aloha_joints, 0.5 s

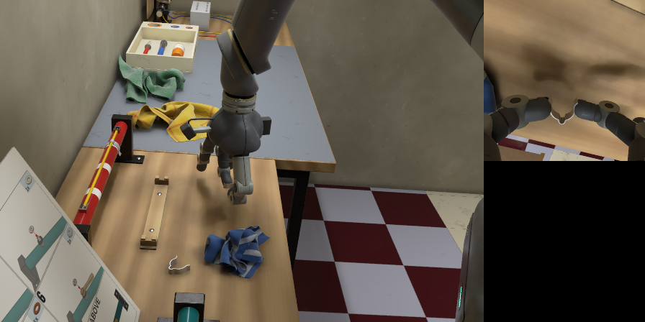R joints 7 48 -24 101 20 43 -12, 565 -249 38, 2 -1 -100, 66 -75 2, 24, tips 0 -27 158, 30 103 173, 0 21 160, -30 102 173. Torso joints 837. Base. Camera 235 560 586, 31 -82 -48, -91 -40 9
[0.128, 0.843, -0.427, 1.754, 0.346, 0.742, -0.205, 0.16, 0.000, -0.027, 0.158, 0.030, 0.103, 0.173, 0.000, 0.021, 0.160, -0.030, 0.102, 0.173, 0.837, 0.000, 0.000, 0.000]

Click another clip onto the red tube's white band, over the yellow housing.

[-0.074, 0.881, -0.614, 1.620, 0.369, 0.974, 0.356, 0.06, 0.000, -0.024, 0.157, 0.030, 0.102, 0.173, 0.000, 0.017, 0.158, -0.030, 0.101, 0.174, 0.838, 0.000, 0.000, 0.000]
